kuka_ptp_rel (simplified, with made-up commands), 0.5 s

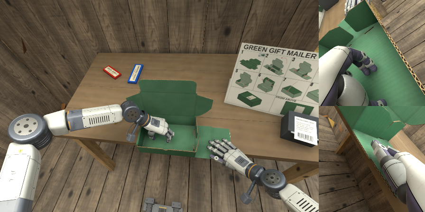R joints 17 95 -49 116 152 -13 -81, 444 -343 766, 26 21 -94, 71 62 33, 22, tips 55 104 75, 30 136 105, 5 146 109, -16 137 105, -40 123 85. L joints 97 17 -110 84 124 -42 -41, 524 -67 817, 0 -1 -100, 4 100 -1, 52, tips 15 -12 124, 24 -79 126, 6 -80 125, -10 -40 66, -21 -39 60. Torso joints 565. Base. Camera 182 -159 1533, 59 13 -80, 8 -99 -10

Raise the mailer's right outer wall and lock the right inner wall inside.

R: PTP_REL {A1 30.31, A2 9.15, A3 -31.58, A4 0.98, A5 19.27, A6 -7.88, A7 -21.07}
R: GRIP(25.0)
R: SET_index({index_x -5.3, index_y 9.6, index_z -8.1})
R: SET_middle({middle_x -3.6, middle_y 14.6, middle_z -12.5})
R: SET_ring({ring_x -2.8, ring_y 10.1, ring_z -9.2})
L: PTP_REL {A1 -0.25, A2 0.07, A3 0.06, A4 -0.13, A5 -0.05, A6 0.00, A7 -0.22}
L: SET_thumb({thumb_x -0.3, thumb_y -1.1, thumb_z 1.1})
L: SET_index({index_x 0.3, index_y -0.9, index_z -0.5})
SET_base({forward -0.3, left 0.0, turn_left -0.02})
